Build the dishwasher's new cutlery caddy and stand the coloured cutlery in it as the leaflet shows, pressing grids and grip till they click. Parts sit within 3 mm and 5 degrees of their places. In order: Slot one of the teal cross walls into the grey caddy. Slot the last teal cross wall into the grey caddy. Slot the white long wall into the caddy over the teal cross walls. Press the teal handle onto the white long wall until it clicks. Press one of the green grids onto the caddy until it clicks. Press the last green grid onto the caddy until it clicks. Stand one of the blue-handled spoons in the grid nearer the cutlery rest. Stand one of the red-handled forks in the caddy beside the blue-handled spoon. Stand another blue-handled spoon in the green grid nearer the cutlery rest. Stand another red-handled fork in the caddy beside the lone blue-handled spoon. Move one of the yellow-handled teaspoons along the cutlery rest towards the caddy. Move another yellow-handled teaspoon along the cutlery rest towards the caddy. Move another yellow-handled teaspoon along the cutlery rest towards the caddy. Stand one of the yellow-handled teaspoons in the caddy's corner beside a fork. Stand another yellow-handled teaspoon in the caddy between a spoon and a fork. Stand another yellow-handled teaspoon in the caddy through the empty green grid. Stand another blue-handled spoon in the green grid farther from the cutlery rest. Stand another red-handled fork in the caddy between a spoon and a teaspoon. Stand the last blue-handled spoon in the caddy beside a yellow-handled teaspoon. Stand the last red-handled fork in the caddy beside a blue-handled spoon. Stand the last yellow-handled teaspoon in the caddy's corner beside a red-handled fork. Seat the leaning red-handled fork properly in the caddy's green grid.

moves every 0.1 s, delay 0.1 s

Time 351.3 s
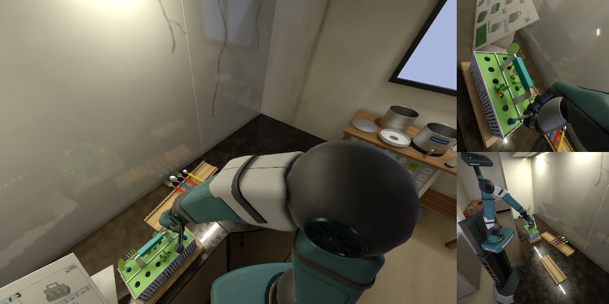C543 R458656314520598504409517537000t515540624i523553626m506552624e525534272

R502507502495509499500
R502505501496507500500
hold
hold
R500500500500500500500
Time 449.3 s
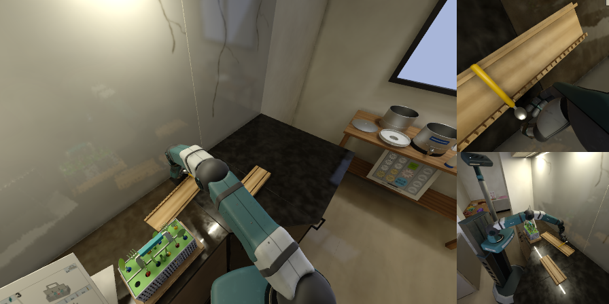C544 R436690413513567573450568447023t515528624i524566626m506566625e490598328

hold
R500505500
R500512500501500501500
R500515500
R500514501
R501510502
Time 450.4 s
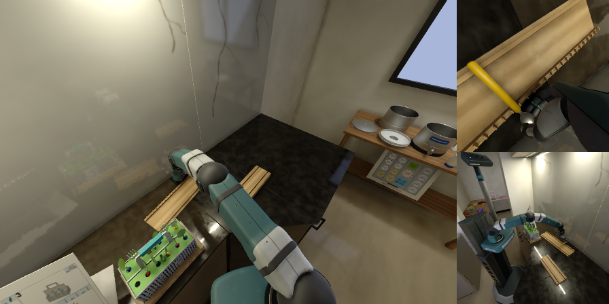C543 R437698415513566574449568448017t515530624i524562626m506563625e490603329

Rt499500500m500499500
Rt500504499i500497499m500498499
Rt500501500i500499500m500499500
R500500501t500504499i500498499m500498499
Rt501507498i499497499m500496499
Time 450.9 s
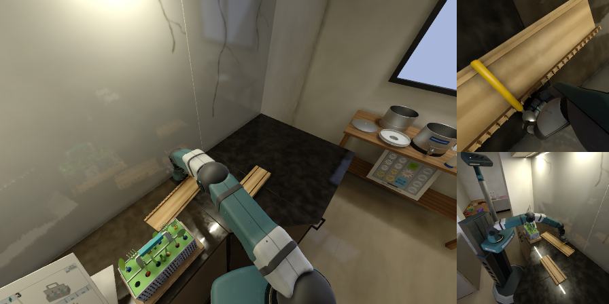C543 R438698415513566574449568448012t515533624i524559625m506560625e490603330

Rt500499500i500501500m500501500
Rt500502500i500499500m500499500
Rt500504499i500498499m500498499
Rm500497499
Rt500500501i500498501m500498501
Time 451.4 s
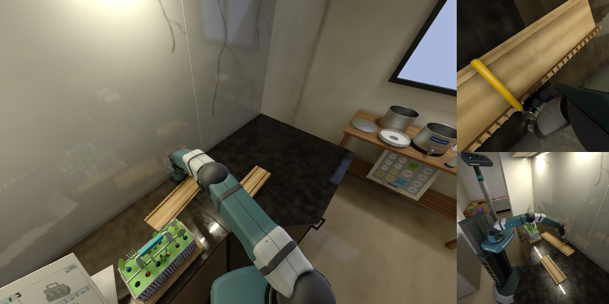C543 R438698416513566574449568448005t516538623i523557624m506558624e490603330

Rt499494502m500503502
Rm500503501
Ri500496500
Ri500495500
Rt500501500i500497500
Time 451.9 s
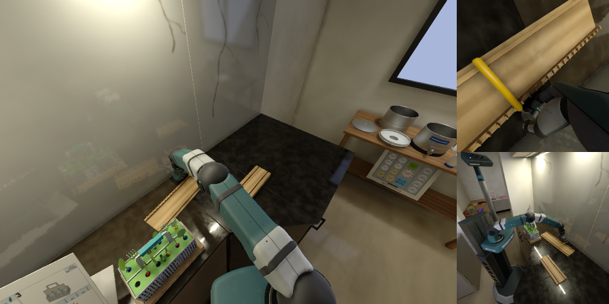C543 R438698416513566574449568448010t515533624i524555626m506560625e490603330

Rt501506499i500499499m500497499
Rt501510497i499498498m500495498
Rt501511497i499497498m500495498
Rt501508498
Ri499495498
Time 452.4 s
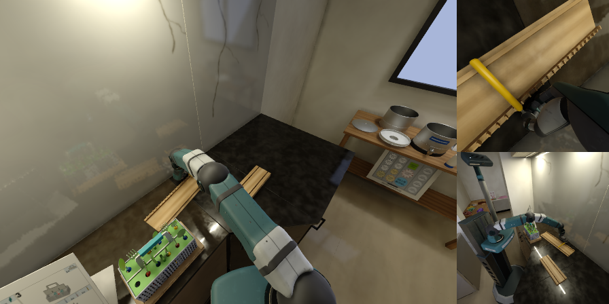C543 R438698416513566574449568448002t515538623i524553625m506557624e490603330

hold
Rm500497499
hold
hold
Rt500504499i499497499m500499500
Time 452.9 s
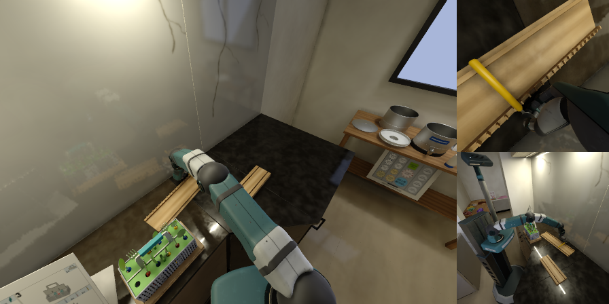C543 R438698416513566574449568448002t515538624i524553625m507556623e490603330

R501500500t500501500i500499500m499500500
R501500500500501500500t500499500i500502500m500502500
Rt500497500i500504500m500504500
Rt500493500i501509500m501507500
Rt500492500i500511500m500507501
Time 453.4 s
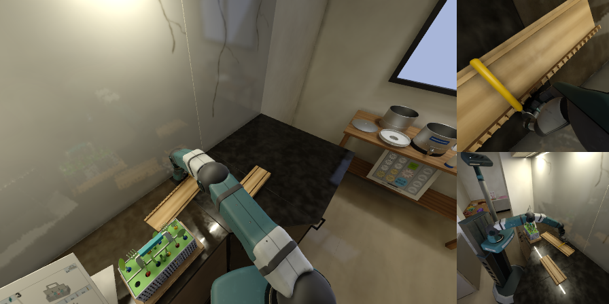C543 R438698416514566574448568448006t515536624i524556625m506559624e490603330

Ri500508500
hold
Rm500501501
Rt500504501i500497501m500496501
hold
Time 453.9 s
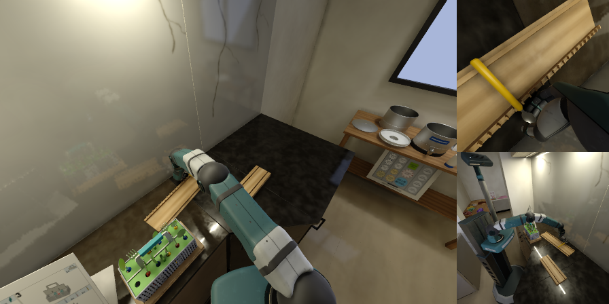C543 R438698416514566574448568448020t515529624i524564625m506564625e490603330

Rt500504500i500496500
Rt500505499m500497499
Rt500501500i500499500m500500499
hold
Rm500501500
R500500499
R499499499
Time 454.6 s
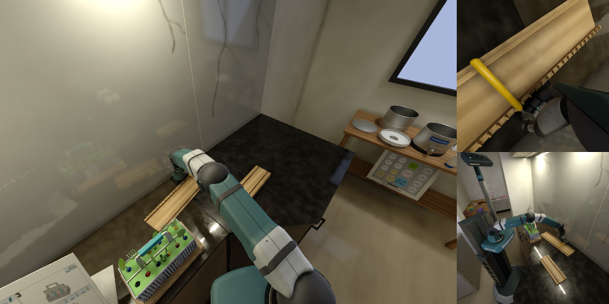C543 R438698415514566574448568448013t515533625i524561626m506561625e490603330

R499498499
hold
R500499499
Rt500506500i500494500m500496501
hold
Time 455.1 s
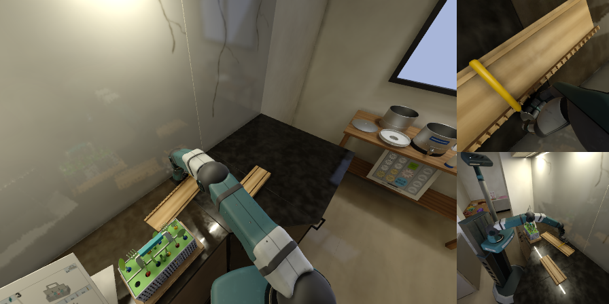C543 R438697415513566574448568448011t515534625i524560626m506560625e490603329

Rt500506499i500494499m500495500
Rt500506499i500493499m500494499
Rt500501500i500499500m500494500
Rt500504499i499498499m500499499
Rt501509497i498497498m500498498
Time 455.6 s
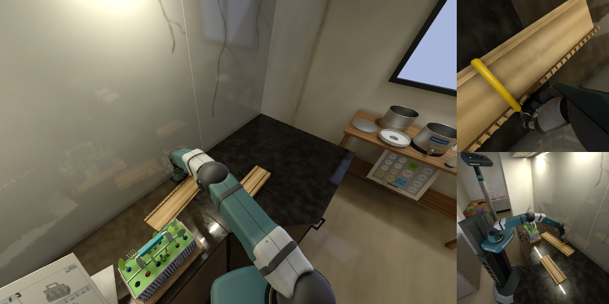C543 R438697415513566574448568448002t515537625i524554626m507555626e490603329

Rt501512495i499496498m499498497
Rt501511496m499496498
Ri499494498m499495498
hold
R500499500
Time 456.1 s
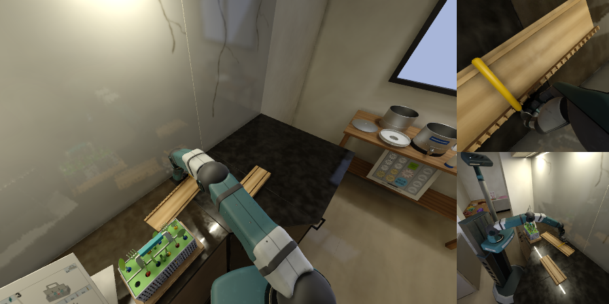C543 R438697415513566574448568448000t515540624i524554625m506555625e490603329

R500491500
R500483500
R500478500
R500477500
R501486500
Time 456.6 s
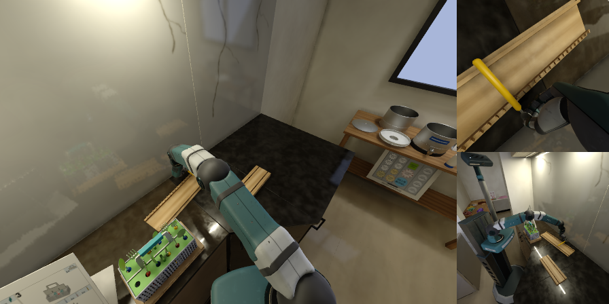C543 R438688415513566574448568448000t515539624i524554625m506555625e491597328

R501495500
hold
R500500500
R499498499
R497491492500499500500
R493485483500498500500
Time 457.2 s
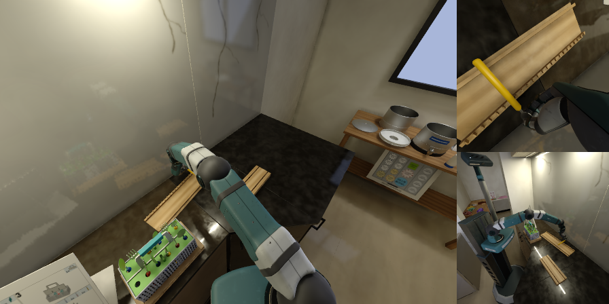C544 R437687414513566574448568448000t515539624i524554625m506555625e491594327

R487490469500497501500
R482499458500496502500
R479504453500496502500
R479504451500495502500
R479502450500495502500
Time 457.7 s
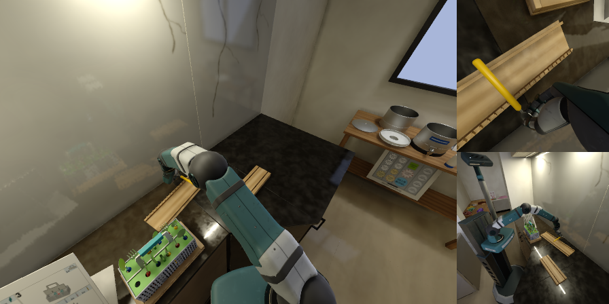C543 R428684394506566575450567445000t515539624i524554625m506555625e487580317

R478499450500495502500
R479499450500495502500
R480500450499495502500
R479501450499495502500
R478501450499494502500
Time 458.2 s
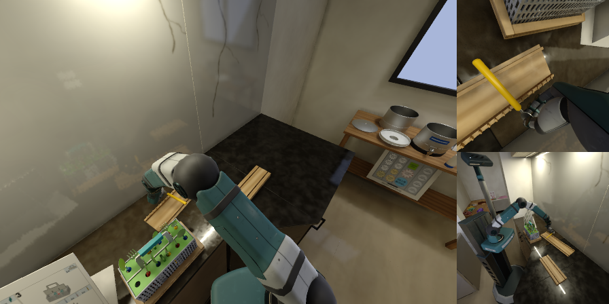C543 R416684367496566575453565440000t515539624i524554625m506555625e482572305

R476501451500494502500
R477501455500494502500
R487501461499495502500
R497498467499496501500
R499490472500496501500
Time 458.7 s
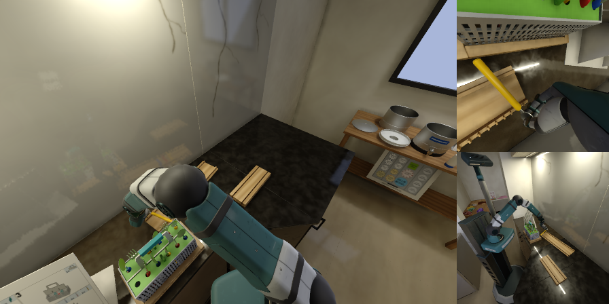C543 R407685344486566574457563435000t515539624i524554625m506555625e479568294

R497480474500497501500
R497470477499501503500
R498462479498505506500
R503459480497507508500
R507459479497508508500
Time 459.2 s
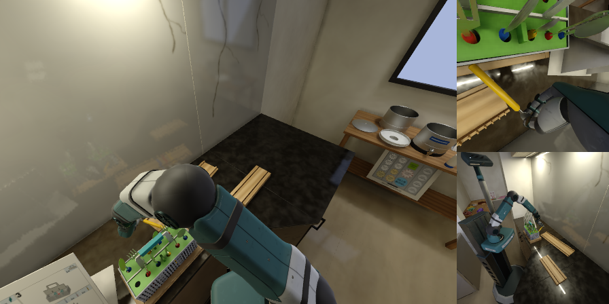C543 R405670331482566573451558435000t515540624i524554625m506555625e487555285

R512461478496508508500
R517464478496508509500t500509497i498493497m500497499
R521468477496508510500
R521470477495508509500
R506466484498504508500
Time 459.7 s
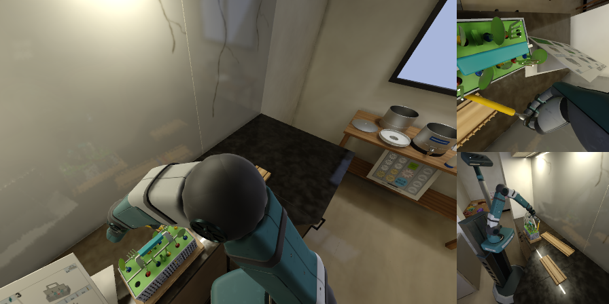C543 R414650318481568571432544441000t514540624i524554625m506555625e505541275

R488462490501500509500
R479462486502497511500
R480464479502496512500
R492462474501496509500
R503461471498497505500
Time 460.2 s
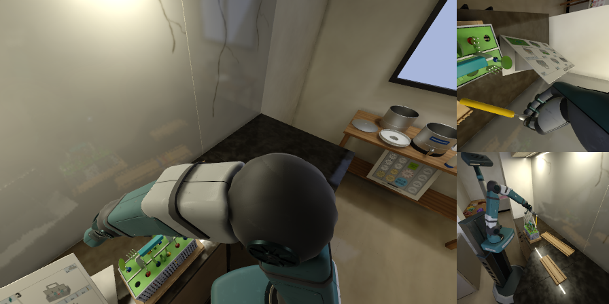C543 R407629309467562571426531440000t514540624i524554625m506555625e516536269

R510464467496498503500
R512473463494498502500
R514496461494498504500
R518517461495497508500
R524526465496497509500t502509497i499494498
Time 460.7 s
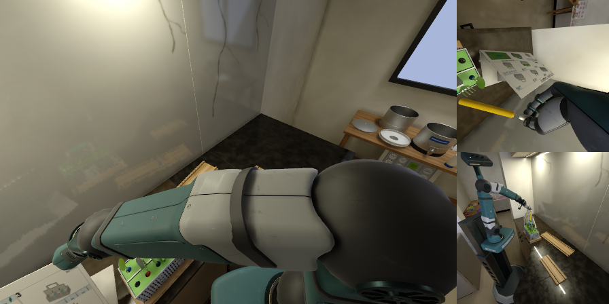C543 R413618290459564565427519435000t514540624i524554625m506555625e530533264

R528528470497496508500
R526527476498497508500
R521524483499497506500
R511520491499499504500
R503514497
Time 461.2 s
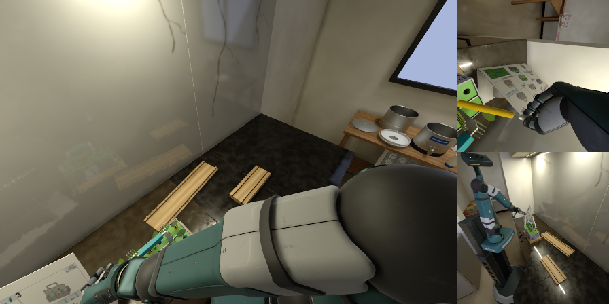C543 R425632277446559560429506430000t514540624i524553625m506555625e532533263

R500508500500500501500
hold
hold
hold
hold
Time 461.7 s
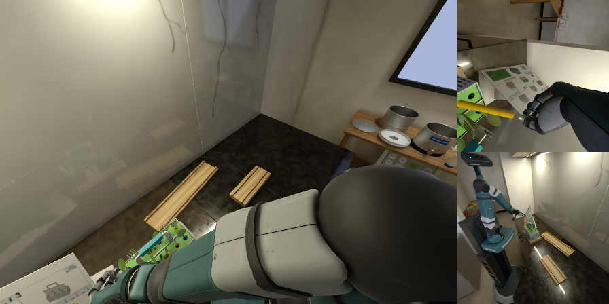C543 R425635276445559560429505430000t514540624i524553625m506555625e530533263

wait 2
R491505494500498500500
R483509489500497500500t503509497i498494498m500496498
R482510491
R486506495500499500500
R493503497
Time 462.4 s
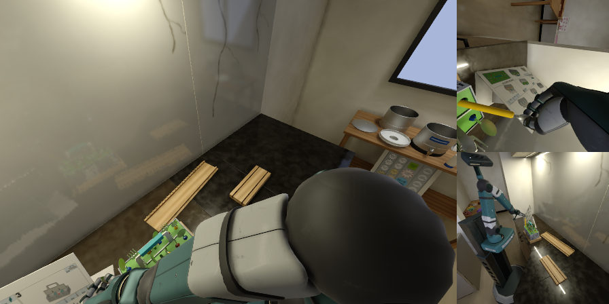C543 R419638273444559558431505428000t515540624i524554625m506555625e522534263

hold
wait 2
R500499500500500500500
hold
hold
R501500500
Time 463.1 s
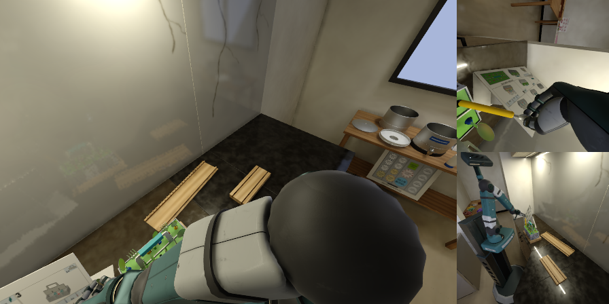C543 R418639273444559558431505428000t515540624i524554625m506555625e521535263

hold
R501500500
R502500501
R502501502
R500503502
R497505502
R496505502500501500500
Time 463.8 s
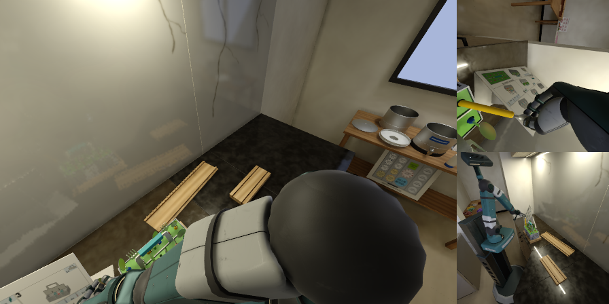C543 R418640273444559558431505428000t515540624i524554625m506555625e519535263

R497505501
R499505501
R501503500
R501501500
hold
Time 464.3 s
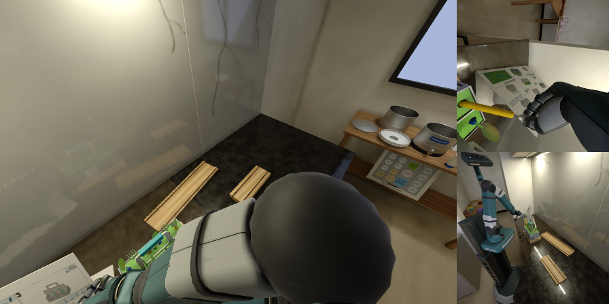C543 R417642274444559559430505429000t515540624i524554625m506555625e517536263

R500500500
hold
hold
R506507502499501497500
R512514504497503494500
R515519505496504492500
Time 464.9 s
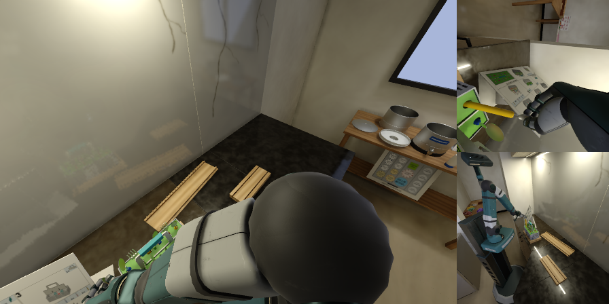C543 R420645275448562558429507430000t515539624i524554625m506555625e516536263

R516522505496504491500
R514523505495505490500
R510523504495505490500
R507522503496504491500i498492497m500499500
R505519502497504492500
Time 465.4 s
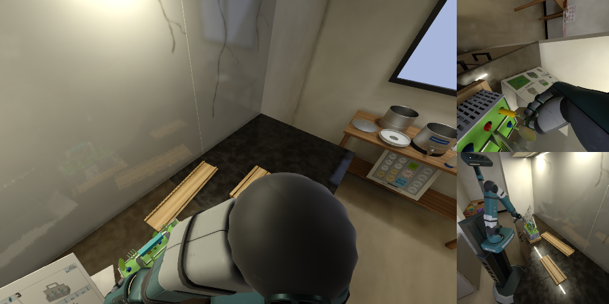C543 R427658277465575556425513435000t516539624i524555626m506554624e511538264

R503515502497503493500
R502510501498502495500
R501505501
hold
R501500500
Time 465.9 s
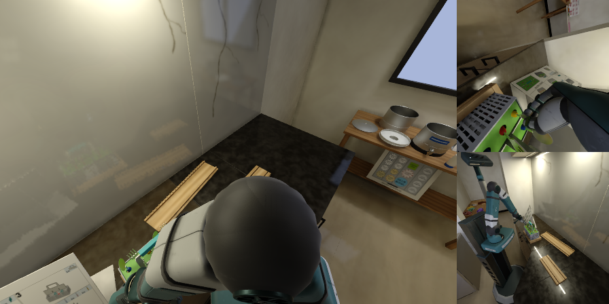C543 R428663277472579555424517437000t516539624i523555626m506554625e507539265

hold
hold
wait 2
R501502501t500510497
R501504501
R501503500
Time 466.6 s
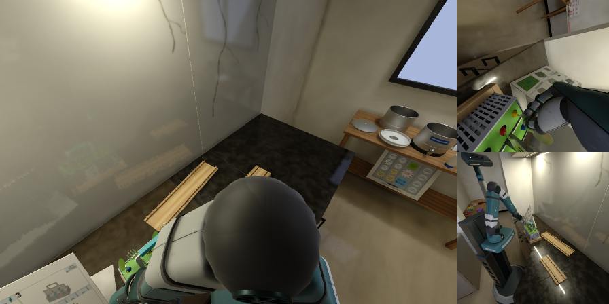C543 R428664277472579555424517437000t515539624i523555626m506554625e506539265

hold
hold
R500500500
hold
hold
hold
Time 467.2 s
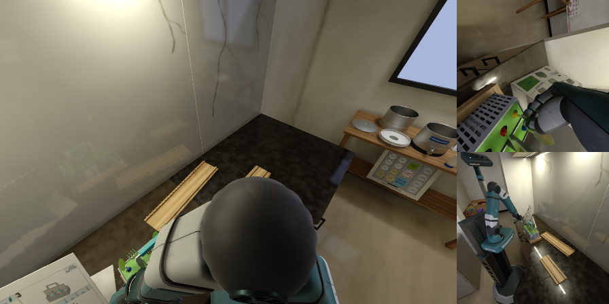C543 R428664277472579555424517437000t515539624i523554626m506554625e506539265

R500500500
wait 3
Rm500499500
Rt500505499i499496499m500499500
R501502501t500499500i500501500m500501500
Rt500498500i500502500m500502500
